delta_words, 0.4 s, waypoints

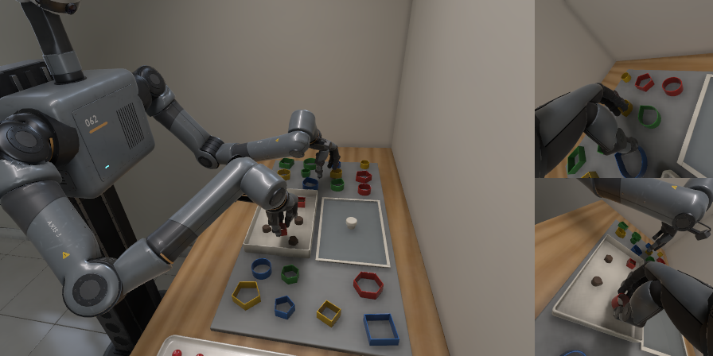R -10 530 610, 0 100 0, 37 0 93, 22, tips 17 27 123, 25 66 124, 6 65 124, -13 42 57. L 155 529 884, 0 100 0, -69 0 -72, 55, tips 17 -11 124, 27 -83 125, 6 -82 124, -13 -40 67. Base. Camera 606, -5 53 85, 100 9 0

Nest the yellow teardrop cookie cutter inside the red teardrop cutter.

R left 26 away 32 ccw 17 close 15t501511498i500495499m500496499r500499500 L right 29 away 33 ccw 17 open 1t500500500i500500500m500500500r500499499 B500500500
